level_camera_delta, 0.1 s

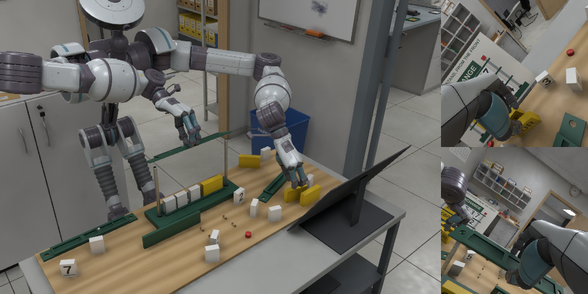R -108 711 1248, 27 90 -34, 56 -43 -71, 35, tips 22 29 154, 30 85 155, 5 85 155. L 257 881 1253, 23 97 10, -43 1 90, 26, tips 21 -35 153, 30 -82 155, 5 -81 154. Base. Camera 988, 0 51 86, 100 0 0

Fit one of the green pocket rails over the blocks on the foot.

R501510500500500500485t501511498i500494499m500496499 L500500500500500500501t500499500i500501500m500500500 B500500500
